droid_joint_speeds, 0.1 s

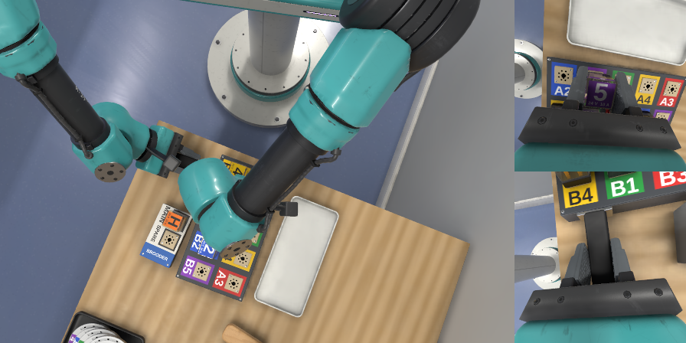R joints 2 45 107 55 32 49, 561 -124 23, 14 71 -69, 98 -20 0, 30. L joints -19 55 82 126 -68 128, 642 51 90, 11 48 -87, 98 -21 0, 35. Camera 652 43 878, -11 -2 -99, -15 99 0

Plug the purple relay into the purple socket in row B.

[0.00, 0.00, 0.00, 0.00, 0.00, 0.00, 1.00, 0.00, 0.14, -0.46, -0.07, 0.06, -0.74, 1.00]
